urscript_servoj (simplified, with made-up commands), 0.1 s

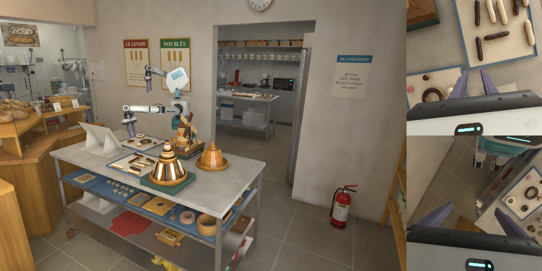R joints 158 10 -136 58 -24 111 -149, 416 -146 467, 0 0 -100, 0 100 0, 128. L joints 125 66 -125 53 -89 104 127, 399 658 174, -20 13 -97, 57 82 0, 38. Torso joints 376. Base. Camera -268 2754 891, 2 -95 -32, -100 -2 1
right: servoj([2.7614, 0.1749, -2.3732, 1.0065, -0.4123, 1.9361, -2.5947])
right: rq_move(0)
left: servoj([2.1764, 1.1599, -2.1800, 0.9267, -1.5512, 1.8237, 2.2083])
left: rq_move(180)
set_torso([0.376])
set_base([0.000, 0.000, 0.0000])

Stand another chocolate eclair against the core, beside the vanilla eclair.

left: servoj([2.0771, 1.1716, -2.2327, 0.8854, -1.6220, 1.7654, 2.1658])
set_base([0.000, 0.000, 0.0004])
